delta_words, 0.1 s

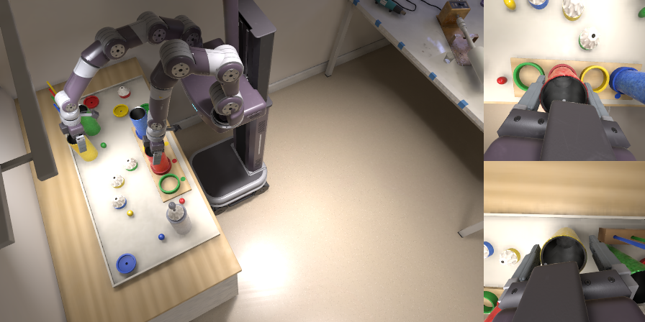R -689 1171 716, -22 96 -17, -63 0 78, 94. L -355 1163 651, -26 96 -9, -34 0 94, 73. Base. Camera 2101, 0 88 47, 100 0 0

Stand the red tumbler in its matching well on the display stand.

R left 1 down 5 tipaway 0 L right 1 down 2 away 1 tipaway 0 close 10 B500500500
